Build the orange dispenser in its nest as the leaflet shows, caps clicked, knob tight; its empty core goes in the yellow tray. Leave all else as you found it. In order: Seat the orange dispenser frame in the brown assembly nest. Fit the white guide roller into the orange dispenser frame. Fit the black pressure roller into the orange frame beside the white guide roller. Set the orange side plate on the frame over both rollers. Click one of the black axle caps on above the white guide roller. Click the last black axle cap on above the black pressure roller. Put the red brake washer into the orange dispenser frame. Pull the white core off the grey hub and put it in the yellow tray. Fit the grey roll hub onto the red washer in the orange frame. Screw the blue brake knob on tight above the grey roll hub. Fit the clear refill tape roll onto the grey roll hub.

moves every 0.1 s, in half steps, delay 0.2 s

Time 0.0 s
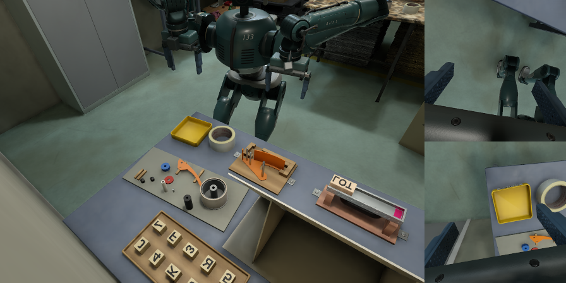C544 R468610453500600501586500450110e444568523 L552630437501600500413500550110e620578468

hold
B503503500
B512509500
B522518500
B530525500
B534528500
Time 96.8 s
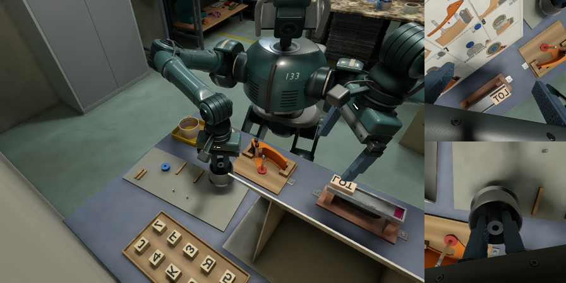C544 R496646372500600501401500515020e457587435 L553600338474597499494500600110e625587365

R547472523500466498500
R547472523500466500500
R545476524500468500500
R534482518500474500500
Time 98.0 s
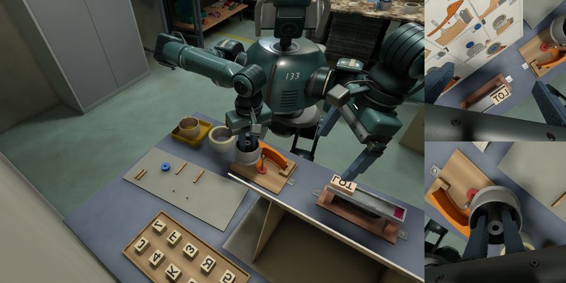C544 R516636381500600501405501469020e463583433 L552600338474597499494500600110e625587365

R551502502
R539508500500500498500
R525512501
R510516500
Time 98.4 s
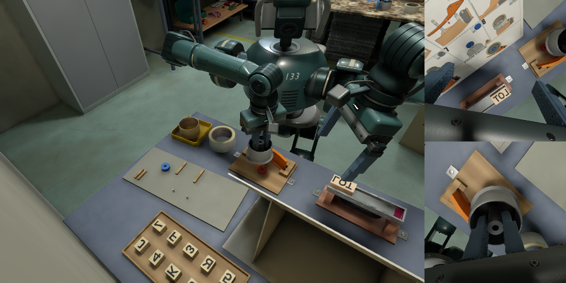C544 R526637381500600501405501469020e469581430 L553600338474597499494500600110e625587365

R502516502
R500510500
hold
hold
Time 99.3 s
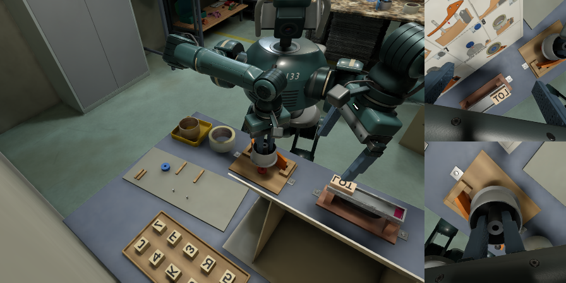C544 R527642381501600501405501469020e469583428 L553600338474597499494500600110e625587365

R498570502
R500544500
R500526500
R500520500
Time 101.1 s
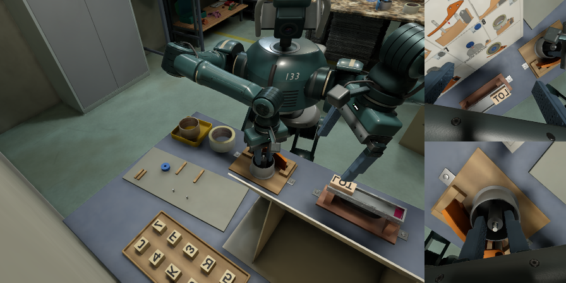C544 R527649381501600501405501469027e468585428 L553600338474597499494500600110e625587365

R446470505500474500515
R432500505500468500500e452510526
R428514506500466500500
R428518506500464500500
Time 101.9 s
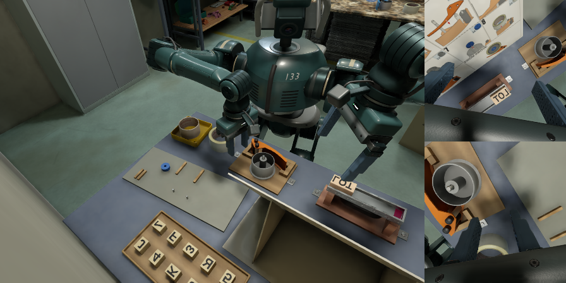C544 R506641383501600501422501438042e453588437 L553600338474597499494500600110e625587365

R426520506500466500500
R426520506500466502500
R428520506500464502500
R428520506500464500500e470518534
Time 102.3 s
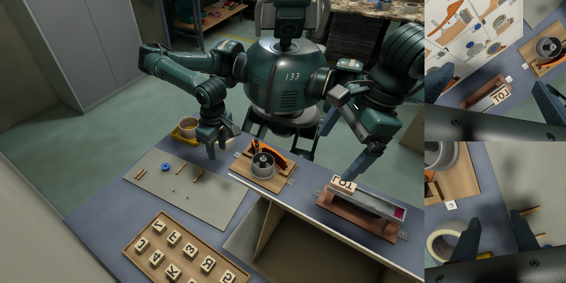C544 R489646385501600501443501418042e442596445 L553600338474597499494500600110e625587365

R428520506500464500500
R428518506500464500500
R428518508500464500500
R428520508500464500500
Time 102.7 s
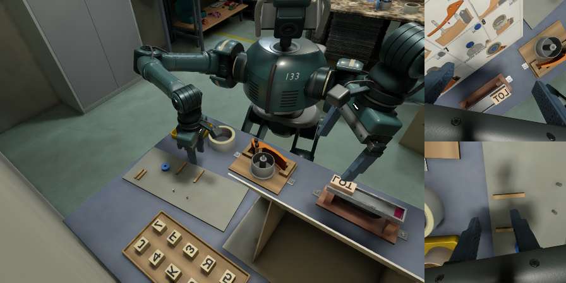C544 R475650386501600501464501407042e437599451 L553600338474597499494500600110e625587365

R430518506500466502500
R432518505500466502500
R436516507500468500500
R452514505500476500500
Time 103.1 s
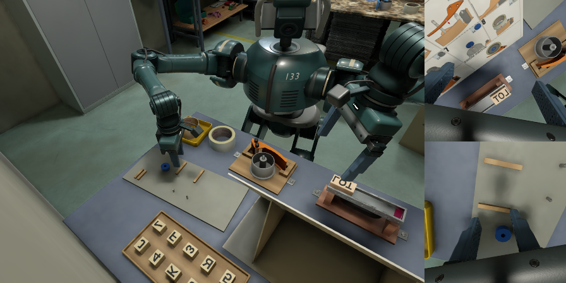C544 R458654388501600502493502400042e432605458 L553600338474597499494500600110e625587365

R468510502500486500500
R486504501500492500500
hold
hold
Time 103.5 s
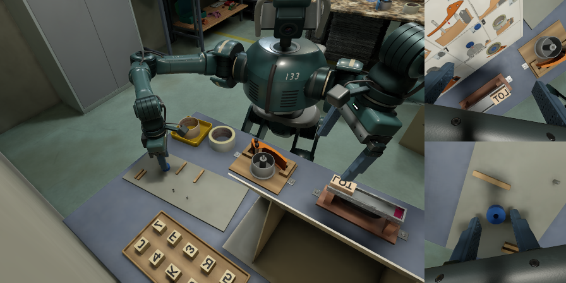C544 R449657389501600502508501400042e430607461 L553600338474597499494500600110e625587365

hold
hold
R502504498500486502500
R502510498500472502500
R500518500500466500500
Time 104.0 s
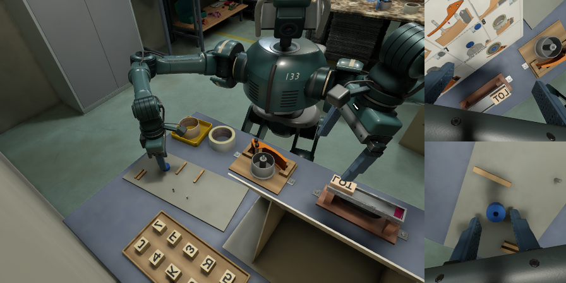C544 R449657389501600502510501401042e430608461 L553600338474597499494500600110e625587365

R500524500500468500500
R500530500500480500500
R500530500500492500500e498504502
R500520500
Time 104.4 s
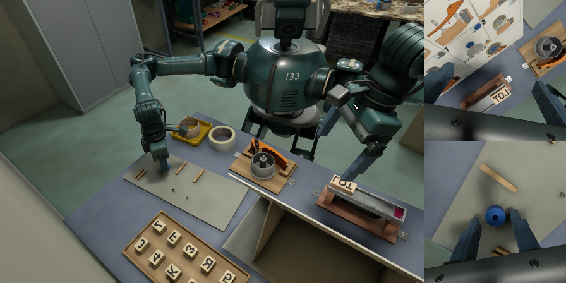C544 R449661389500600502533502406042e430610461 L553600338474597499494500600110e625587365

hold
hold
R500500500500500500478
hold
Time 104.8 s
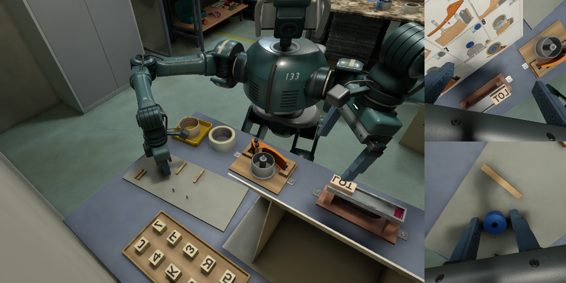C544 R449664389500600502534501406042e430610461 L553600338474597499494500600110e625587365

hold
hold
hold
hold
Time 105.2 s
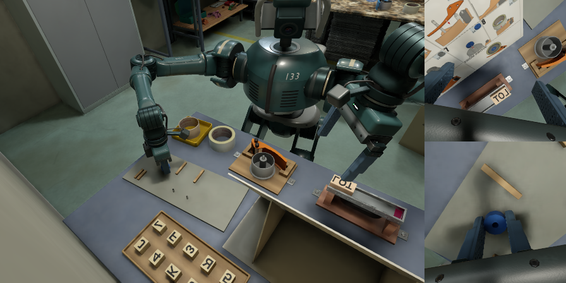C544 R449664389500600502534501406028e430610461 L553600338474597499494500600110e625587365

R502478500
R508458498500496500500
R530458496500484500500
R554470493500472500500
R567480491500466500500
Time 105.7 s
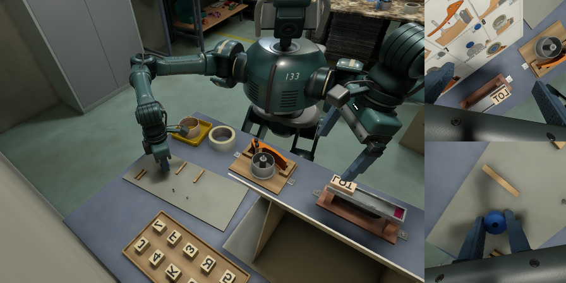C544 R450659389500600501537501407028e431608460 L553600338474597499494500600110e625587365

R569484490500464498500
R569488490500464498500
R569488490500464500500
R569486490500464500500
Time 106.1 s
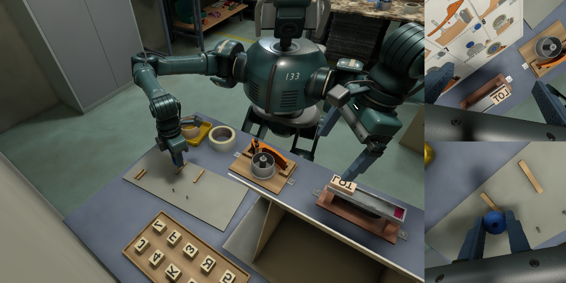C544 R464655387500600501559501419028e434606453 L553600338474597499494500600110e625587365

R569486490500464498500
R569486490500464498500e528482464
R569486490500464500500e530484464
R569486490500464500500e530488464
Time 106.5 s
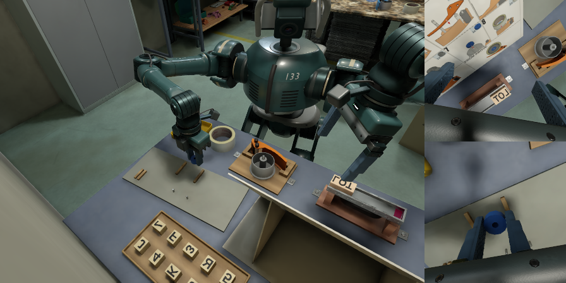C544 R479652384501600501578500437028e439603446 L553600338474597499494500600110e625587365

R567488491500464500500
R567486491500466498500
R567486491500466498500
R567488491500464500500
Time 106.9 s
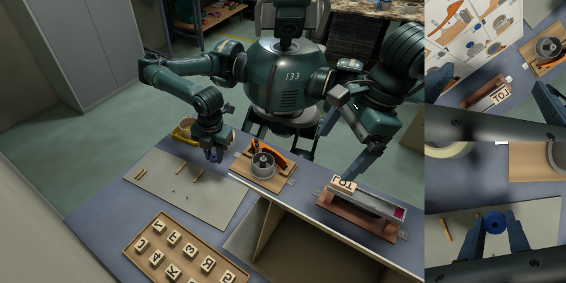C544 R494649382500600501592500461028e446601438 L553600338474597499494500600110e625587365

R569488490500464500500
R569486490500464500500
R569486490500464498500
R566490491500466498500
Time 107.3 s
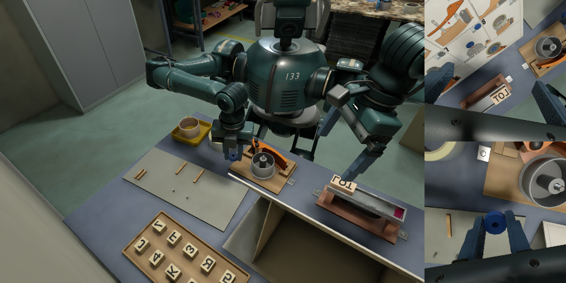C544 R506647381500600502598500482028e452600431 L553600338474597499494500600110e625587365

R562494492500468500500
R547496493498476500500
R532498496498484500500
R514500499500492498500
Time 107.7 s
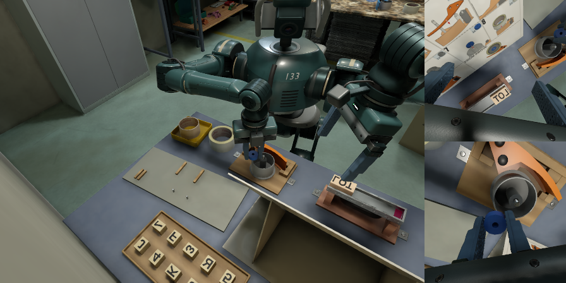C544 R522644378500600502599499511028e464599423 L553600338474597499494500600110e625587365

hold
R500500500500500500500
hold
R500500502
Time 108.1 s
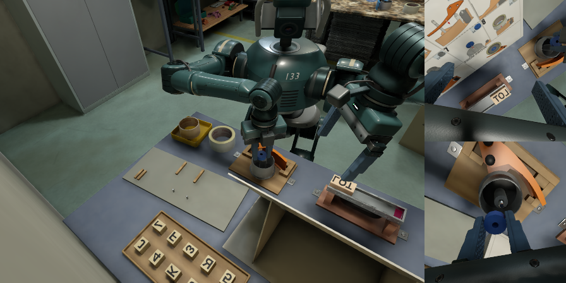C544 R525644378501600501599499516028e465599422 L553600338474597499494500600110e625587365

R506500511
R512502520
R514508520
R509514513
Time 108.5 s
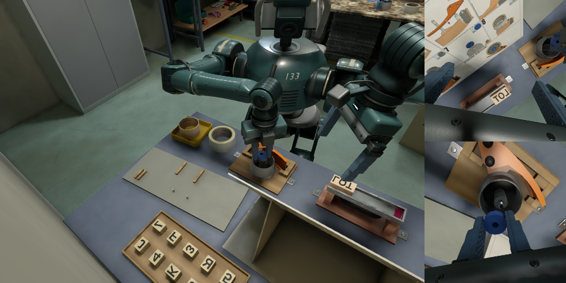C544 R526644380500600501599499516028e465599422 L553600338474597499494500600110e625587365

R503516505
R500514500
R500508500
R500504500e502494502
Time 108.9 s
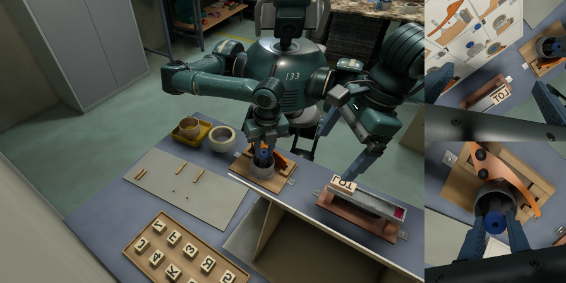C544 R527647382500600501599499516028e464600422 L553600338474597499494500600110e625587365

hold
hold
R500506500
R500512500500506500500
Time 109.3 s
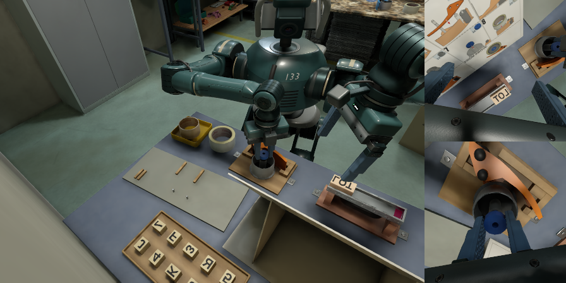C544 R527648382500600501599499516028e465600422 L553600338474597499494500600110e625587365

R500512500500544500500
R500506500502584500500
R500506500502602500500
R500506500500606500500
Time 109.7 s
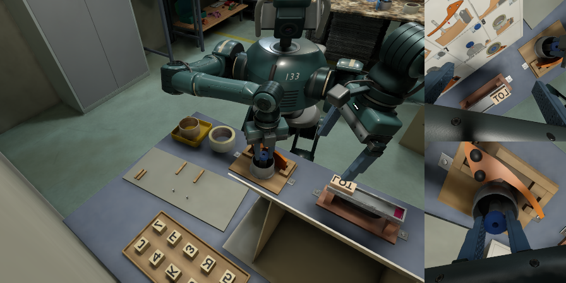C544 R527649382500600501600500495028e465599423 L553600338474597499494500600110e625587365

R500506500500608500500e502474510
R500506500500608500500
R500506500500608500500
R500506500500608500500
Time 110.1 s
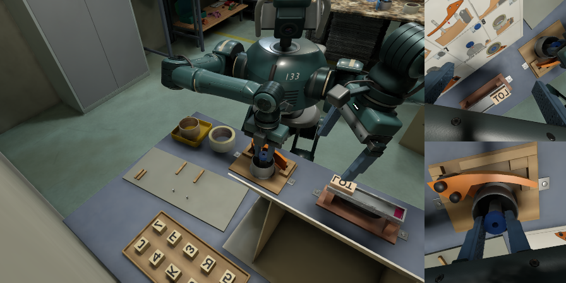C544 R527649382500600501575501433028e465595424 L553600338474597499494500600110e625587365

R500506500500608500500e508472511
R498506500500608500500
R498506500500606500500
R500506500500606500500
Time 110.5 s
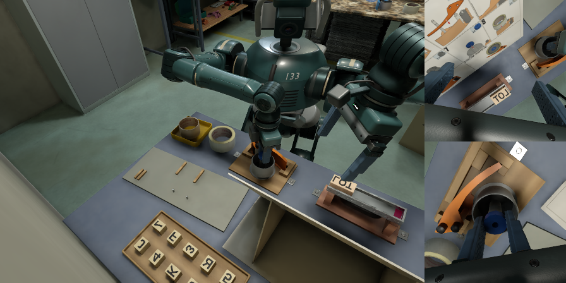C544 R527649382500600502505502400028e467590426 L553600338474597499494500600110e625587365

R500506500500608502500e514470511
R500506500500608502500
R498506500500608500500
R498506502500608500500e519468515
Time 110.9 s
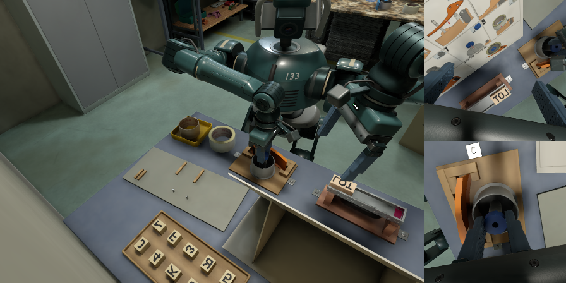C544 R527649382500600501426501432028e470582429 L553600338474597499494500600110e625587365

R500508502502608502500
R500508502502608502500
R500508502502608500500
R500508502502606500500e532468516
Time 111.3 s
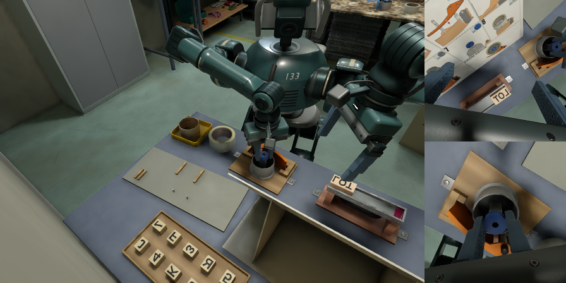C544 R527649382501600501400501505028e474576432 L553600338474597499494500600110e625587365

R500508502502606502500
R500508502502606502500
R500508502502608500500
R502508502502608500500
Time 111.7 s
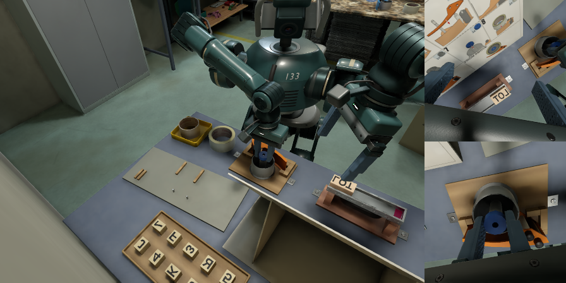C544 R527649382501600501432500574028e481569436 L553600338474597499494500600110e625587365

R502508502502606502500
R502508502502608500500
R500508502502608500500
R500508502502600500500
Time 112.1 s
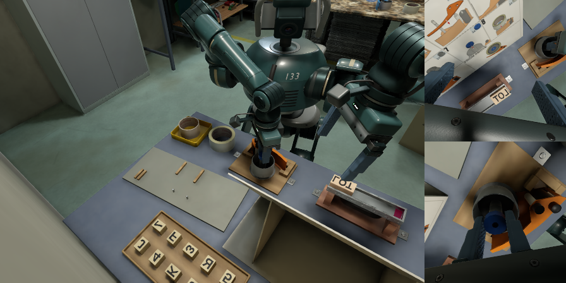C544 R527649382500600500504500600028e489563439 L553600338474597499494500600110e625587365

R500508502502564500500
R500508500502526500500
hold
hold
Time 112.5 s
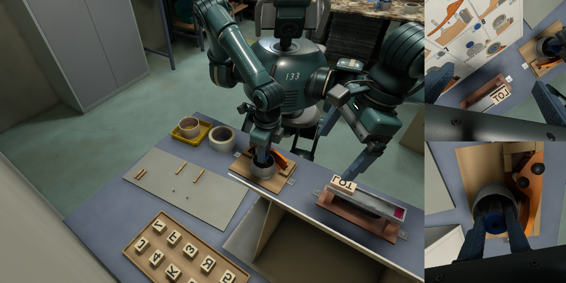C544 R527649382500600500556500583028e495561441 L553600338474597499494500600110e625587365

R500508502502500500510
hold
hold
R500500500
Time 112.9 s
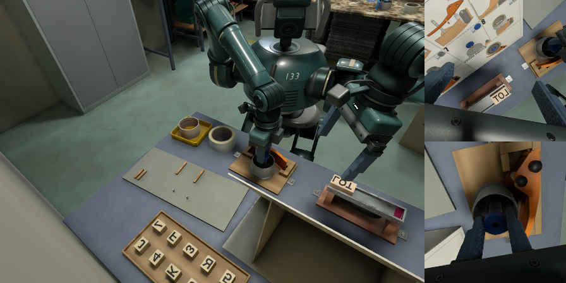C544 R527650382500600501558499581038e496561441 L553600338474597499494500600110e625587365

R500500500500474500500
R500500500500430500500
R502498500500398500500
R500498498500390498500
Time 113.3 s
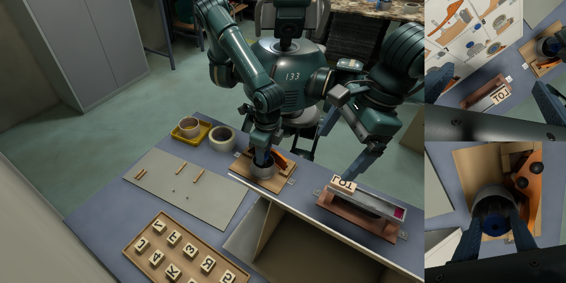C544 R527650382500600501553499585038e495562441 L553600338474597499494500600110e625587365

R500500500500388498500
R500500500498386498500e462524483
R500500500498386500500
R500500500500386500500
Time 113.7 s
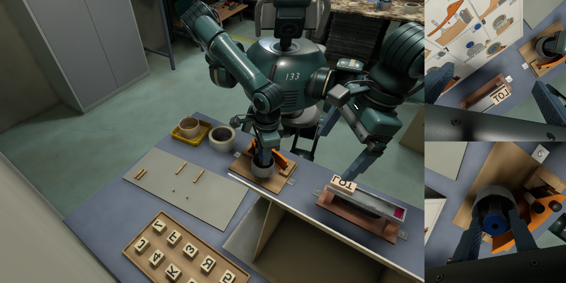C544 R527650382501600501467499594038e483568436 L553600338474597499494500600110e625587365

R500502500500386500500
R500500498500388498500
R500500500500388498500
R500500500498388500500
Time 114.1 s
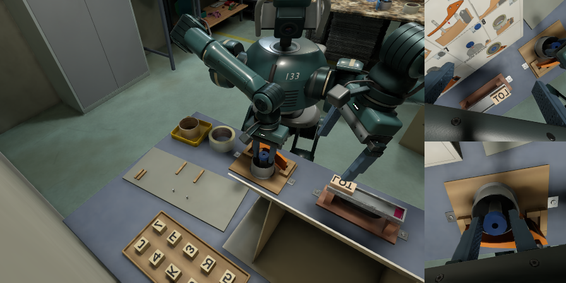C544 R527650382500600501408500538038e475575432 L553600338474597499494500600110e625587365

R500500500498388500500e481528487
R500500500500388500500
R500500500500388500500
R500500500500386498500
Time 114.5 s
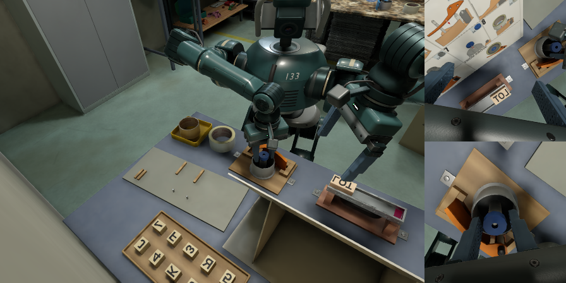C544 R527650382500600501410501457038e470582429 L553600338474597499494500600110e625587365

R500500500500386498500e487528488
R500502500500386500500
R500500500500386500500
R500500500500386500500
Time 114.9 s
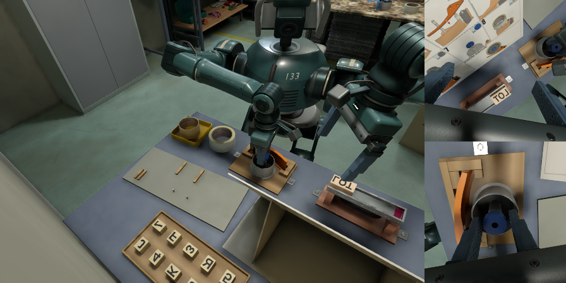C544 R527649382501600501471502404038e467588426 L552600338474597499494500600110e625587365

R500500500500386500500
R500502500500388500500e495522493
R500500500500386498500
R500500500500388498500
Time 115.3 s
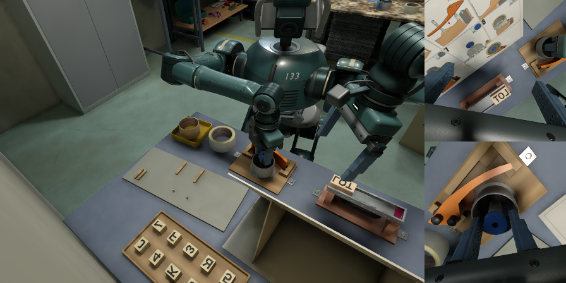C544 R527650382500600502552502415038e466595424 L553600338474597499494500600110e625587365

R500500500500386500500
R500500500498386500500
R500500500498386498500
R500502500500388500500e497516496
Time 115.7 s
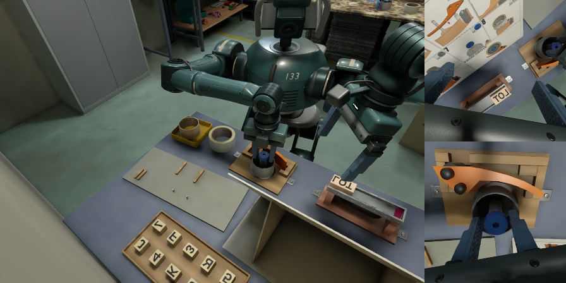C544 R527650382500600502598500482038e464600422 L553600338474597499494500600110e625587365

R500500500500388500500
R500500500500386500500
R500500500500412500500
R500502500500456500500
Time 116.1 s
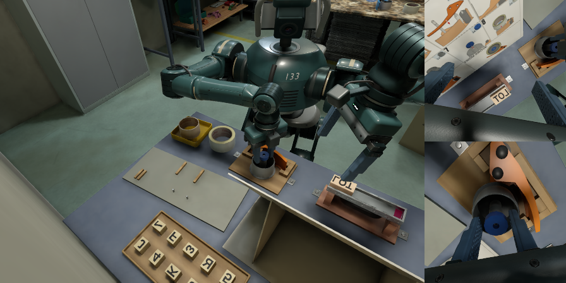C544 R527650382500600501580499560038e464604421 L553600338474597499494500600110e625587365

R500500500498488500500
hold
R500500500500500500500
hold
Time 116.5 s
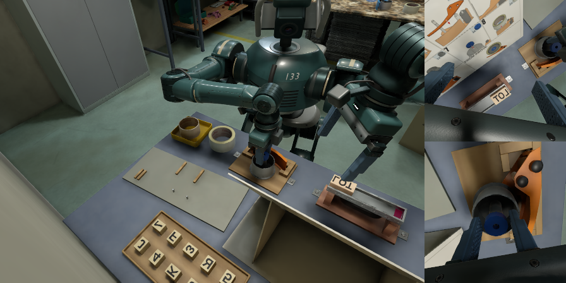C544 R527650382500600501558499581038e464605421 L553600338474597499494500600110e625587365

hold
R500500500500500500480
hold
hold
hold
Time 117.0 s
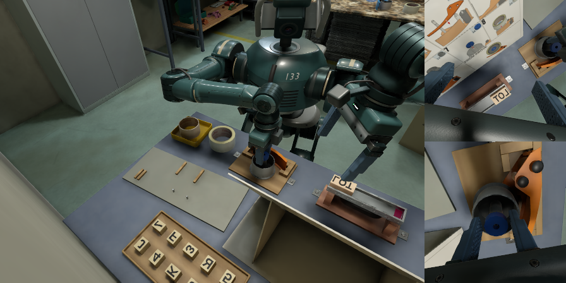C544 R527650382500600501558499581029e464605421 L553600338474597499494500600110e625587365

hold
hold
R500500500500526500500
R500500500500570500500
R500500500500602500500
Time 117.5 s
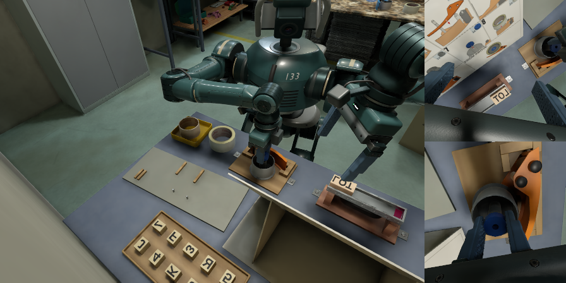C544 R527650382500600501560499580028e464605421 L553600338474597499494500600110e625587365

R500500500500612500500
R500500500502614500500
R500500498502614500500
R500500500500614500500
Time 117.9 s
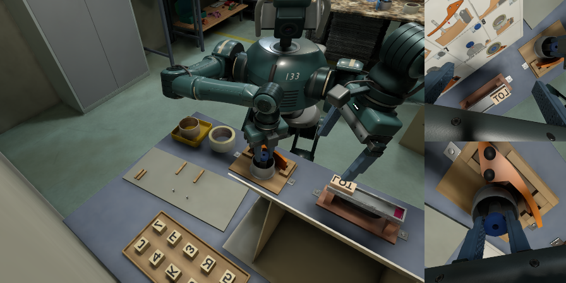C544 R527650382500600501599499510028e464602422 L553600338474597499494500600110e625587365

R498500500500614502500
R498500500502614502500
R498500498502614500500e505474507
R498500500500614502500
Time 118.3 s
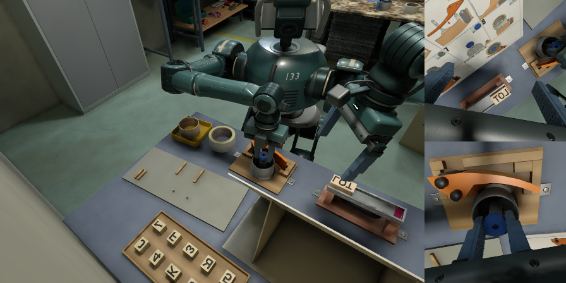C544 R527650382501600502574501432028e465598423 L553600338474597499494500600110e625587365

R498500500500614502500
R500500500500614502500
R500500500502612502500e510470510
R500500500502614500500
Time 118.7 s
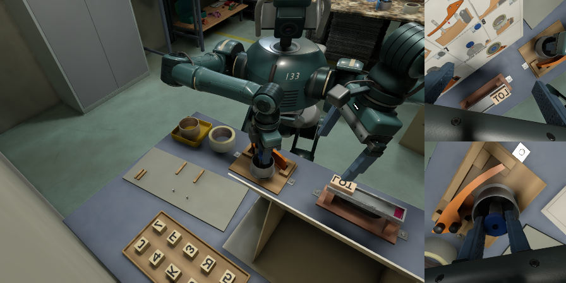C544 R527650382501600501500501400028e466593425 L553600338474597499494500600110e625587365

R500500500500614500500
R500500500500614502500
R500500500502614502500e517466513
R500500500502614500500
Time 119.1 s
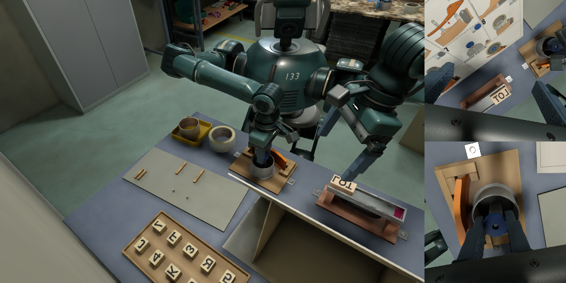C544 R527650382500600501425501434028e468586427 L553600338474597499494500600110e625587365

R500500502500614500500
R500500502500614500500
R500500500502614500500
R500500500500612500500e527464515
